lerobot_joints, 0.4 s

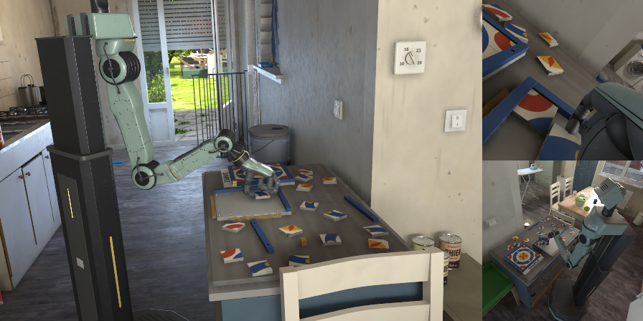R joints 62 3 117 12 -83 -17, 367 -403 35, 2 -1 -100, 74 -67 2, 31, tips 21 22 132, 21 91 133, 8 54 75, -14 52 68. Torso joints 673. Base. Camera -811 -1397 617, 70 65 -27, 67 -74 -5
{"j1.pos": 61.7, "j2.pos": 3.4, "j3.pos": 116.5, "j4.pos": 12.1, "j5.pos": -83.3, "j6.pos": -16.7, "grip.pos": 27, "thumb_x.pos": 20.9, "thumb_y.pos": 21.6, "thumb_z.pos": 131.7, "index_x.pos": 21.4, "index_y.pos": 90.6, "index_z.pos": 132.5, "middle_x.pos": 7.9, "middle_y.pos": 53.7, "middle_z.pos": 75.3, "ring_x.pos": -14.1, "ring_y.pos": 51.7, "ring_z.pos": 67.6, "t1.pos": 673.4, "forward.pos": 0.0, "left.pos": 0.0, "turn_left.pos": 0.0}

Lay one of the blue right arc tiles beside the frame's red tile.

{"j1.pos": 61.1, "j2.pos": 2.9, "j3.pos": 116.2, "j4.pos": 11.8, "j5.pos": -82.2, "j6.pos": -16.4, "grip.pos": 15, "thumb_x.pos": 20.9, "thumb_y.pos": 23.6, "thumb_z.pos": 131.7, "index_x.pos": 21.4, "index_y.pos": 88.6, "index_z.pos": 132.5, "middle_x.pos": 7.9, "middle_y.pos": 53.7, "middle_z.pos": 75.2, "ring_x.pos": -14.2, "ring_y.pos": 51.8, "ring_z.pos": 67.7, "t1.pos": 673.4, "forward.pos": -0.1, "left.pos": 0.0, "turn_left.pos": 0.0}
